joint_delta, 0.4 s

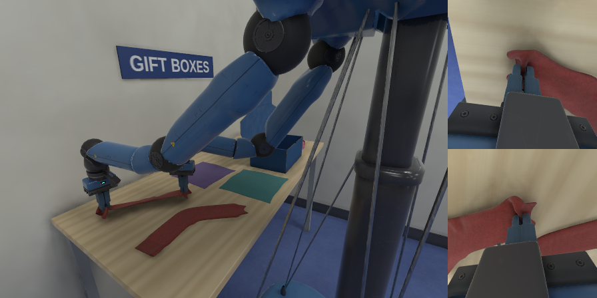R joints -33 28 76 0 -103 93, 520 70 50, 2 2 -100, -86 -50 -2, 3. L joints 9 43 50 0 -87 -13, 687 315 49, 10 1 -99, -7 -100 -2, 7. Torso joints 672. Base. Camera -75 598 471, 56 -77 -31, -82 -58 -4

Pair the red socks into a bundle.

R492469597496449487499 L499444648504410512495 B500500500
